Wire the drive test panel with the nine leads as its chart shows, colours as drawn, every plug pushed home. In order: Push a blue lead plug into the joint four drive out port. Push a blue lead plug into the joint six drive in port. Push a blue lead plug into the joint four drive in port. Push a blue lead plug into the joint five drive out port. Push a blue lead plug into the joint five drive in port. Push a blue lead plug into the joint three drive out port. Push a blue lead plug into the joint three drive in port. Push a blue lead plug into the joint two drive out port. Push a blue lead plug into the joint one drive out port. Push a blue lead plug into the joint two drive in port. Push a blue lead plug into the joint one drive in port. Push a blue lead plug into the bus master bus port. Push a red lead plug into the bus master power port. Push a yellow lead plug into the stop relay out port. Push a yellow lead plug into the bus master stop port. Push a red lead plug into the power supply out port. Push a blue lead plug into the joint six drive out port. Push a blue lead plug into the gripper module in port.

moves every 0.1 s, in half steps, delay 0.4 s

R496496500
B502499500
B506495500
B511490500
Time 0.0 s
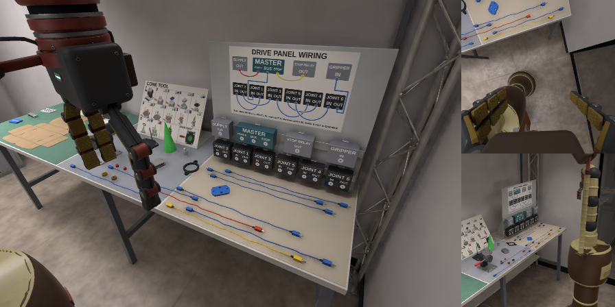C533 R462555314499600500574500433132e358477310

B516485500
B522480500
B527476500
B532472500
B536468500
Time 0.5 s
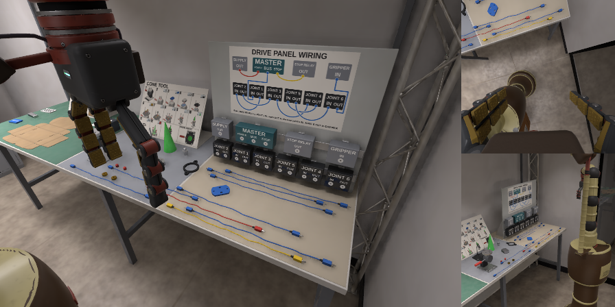C533 R466555315500600500574500433132e362477310

B540465500
B543462500
B545460499
B546459499
B547458500
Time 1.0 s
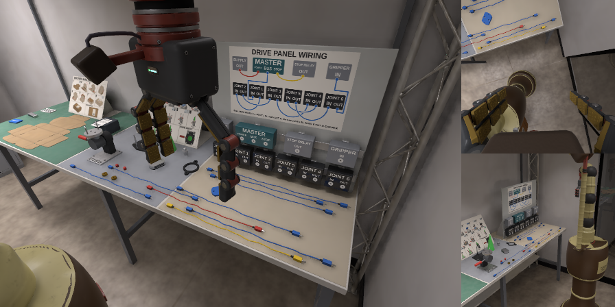C533 R488555317499600500574500433132e382477312

B547458500
B546459500
B545460500
B543461500
B541464500
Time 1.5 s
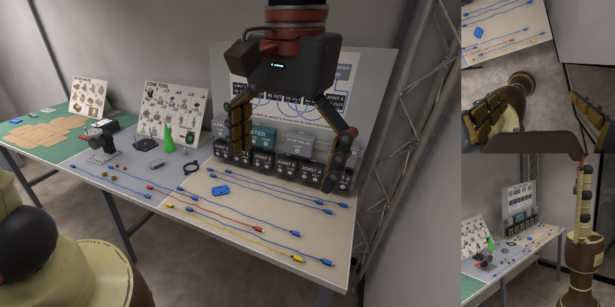C533 R521555321499600500574500433132e413477316

B537467500
B533471500
R494496500 B529475500
B524479500
B518483500
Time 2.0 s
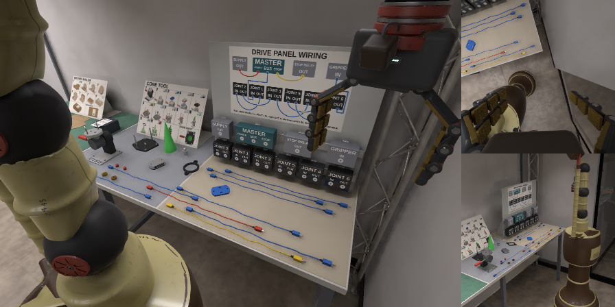C533 R551555324499600500574501433132e444476319

B513488500
B507494500
hold
hold
hold
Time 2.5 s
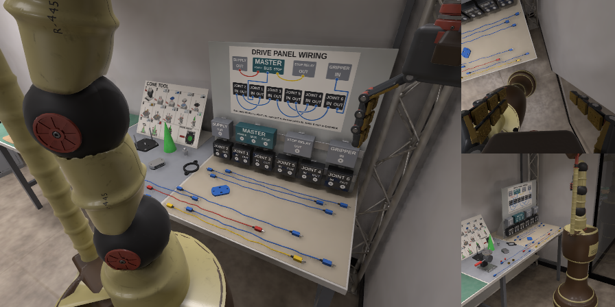C533 R569555326499600500574501433132e463476321

hold
hold
hold
hold
hold
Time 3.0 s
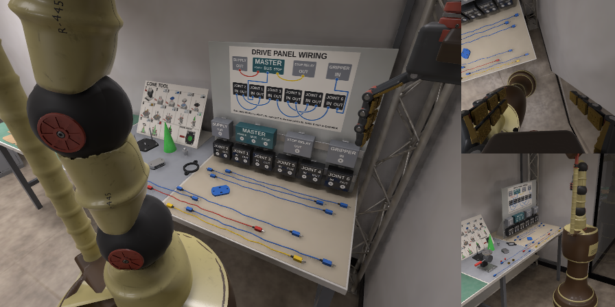C533 R569555326499600500574500433132e466476321

hold
R496502500
R498512500e504516500
R498526500e504530500
R496536500e504540500
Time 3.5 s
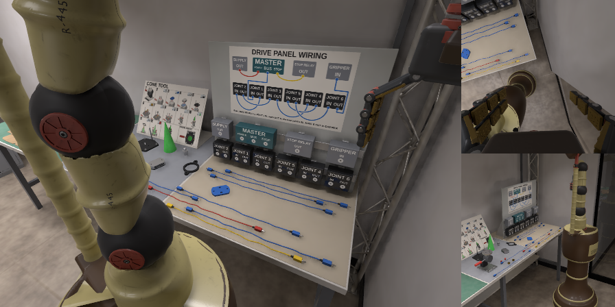C533 R570555326499600500574501433132e466477321

R496542500e502542500
R496550500e504544500
R496544500e504544500
R496542500e504542500
R496536500e502542500
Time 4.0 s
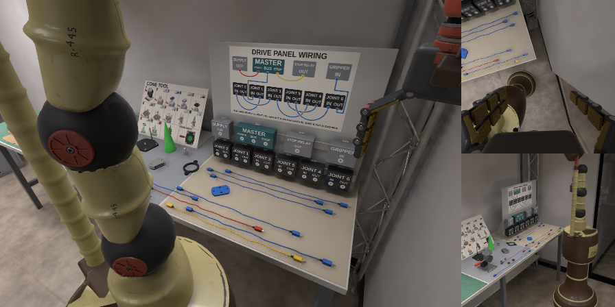C533 R570562326499600500574501433132e466482321

R496538500e504542500
R498538500e504542500
R498538500e504542500
R498536500e502542500
R496538500e502542500
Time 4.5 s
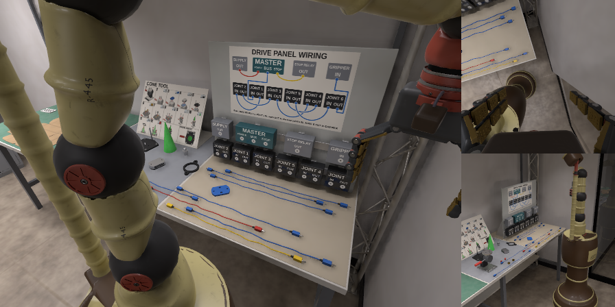C533 R570575326499600500574501433132e466493321

R496538500e502542500
R496536500e502542500
R496536500e502542500
R496538498e502542500
R498540498e504542500
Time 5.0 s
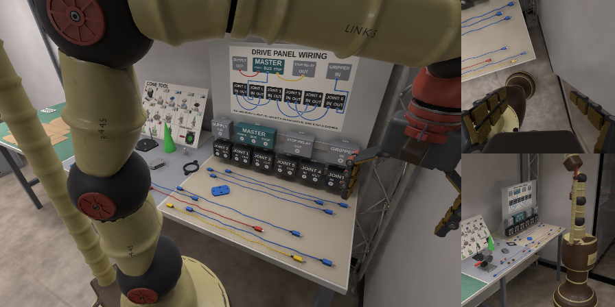C533 R570586326499600500574501433132e466504321

R498538500e504542500
R496532500e502542500
R496520500e500538500
R496508500
hold
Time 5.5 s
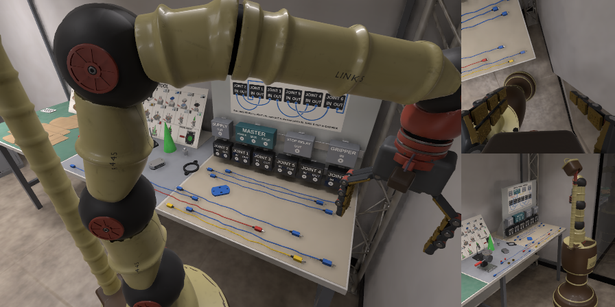C533 R570597326499600500574501433132e466515321

hold
hold
hold
R499504514500502500460
R500510528500504500460
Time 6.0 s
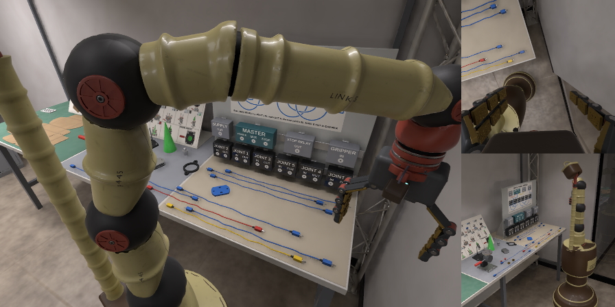C533 R570601326499600500574500433132e466523321

R503518548500508498460
R504524562500514496500
R507530579502518496460
R508534591502522496460
R510538597502528494460
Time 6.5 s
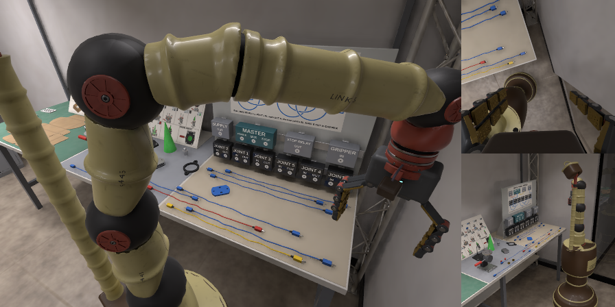C533 R570603330499600500572500431130e467523322

R508538599502534494460
R508536597504538494460
R510538597505542492460
R510540597505548490460
R510538597503552490460
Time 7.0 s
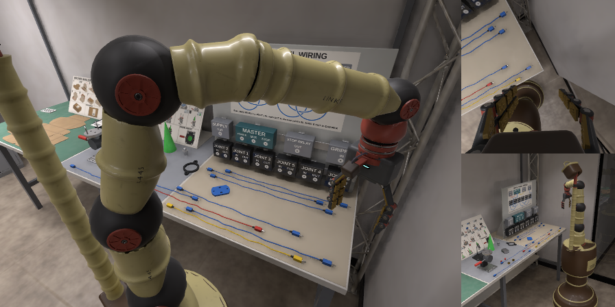C533 R573613353503600499556498417089e471523325

R510536597503552490467
R510538599505552490500
R510538597505550490500
R510538597505546492500
R510538595505540492500
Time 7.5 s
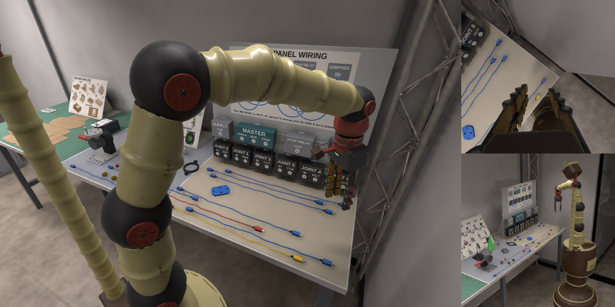C533 R576624379509600497516495401044e479526332

R510536591502536494500
R509532583502532494500
R509528573504526494500
R506524559504520494500
R505518546502516496500
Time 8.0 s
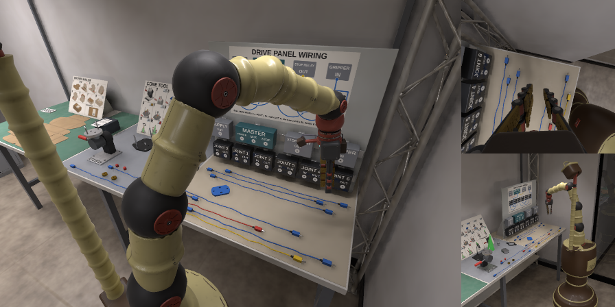C533 R579635405515599493474497403024e489531346

R504512534502510498500
R503506522502506498500
R501502510
hold
hold
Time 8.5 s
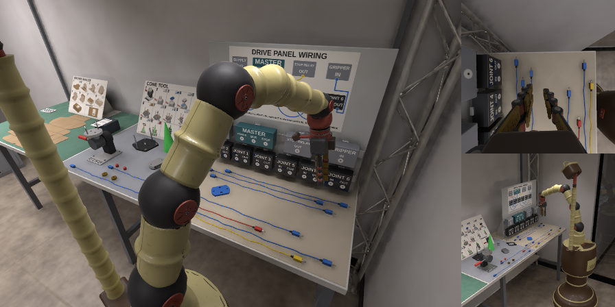C533 R580642422517598490455499411024e497538359

hold
hold
hold
R498494496
R498494494
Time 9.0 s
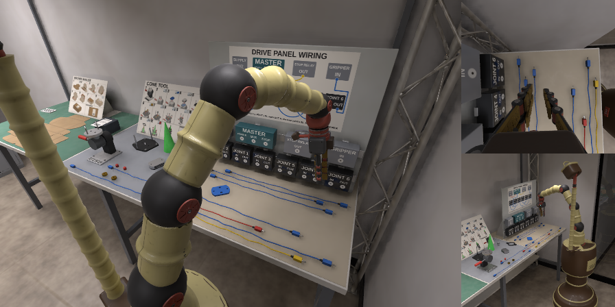C533 R581643424517598491453500412024e498539361

hold
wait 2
R504508504
R507520512
R511536521
R512546525
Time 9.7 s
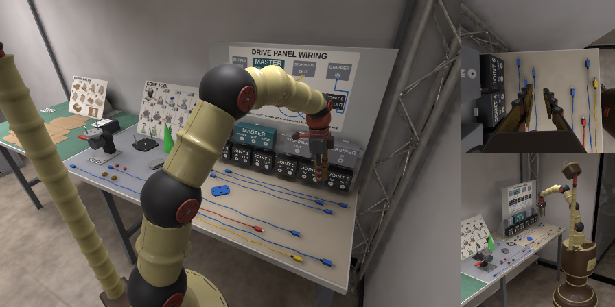C533 R581642424517598491453500412024e498539361

R516558529
R518564531
R516564529
R513556523
R507546514
